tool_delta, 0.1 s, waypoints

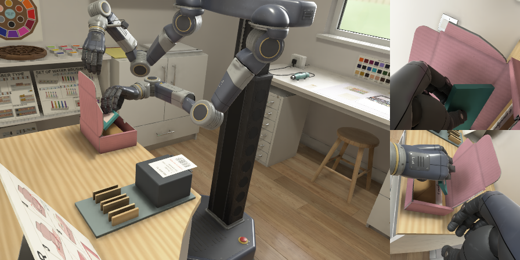R -340 375 1238, -7 100 -2, 16 0 -99, 21, tips 15 29 124, 21 65 125, 4 65 125, -12 65 122, -27 68 109. L -262 471 1057, -24 58 -78, 66 69 30, 4, tips 16 -37 125, 20 -57 126, 4 -55 125, -13 -52 121, -28 -52 109. Base. Camera 1389, 5 43 90, 99 -10 0

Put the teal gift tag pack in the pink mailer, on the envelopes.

R499499501500500500499t500500500i500501500m500500500r500500500l500500500 L512510517504499498496t500478491i500514494m501505498r501501500l500500500 B500500500
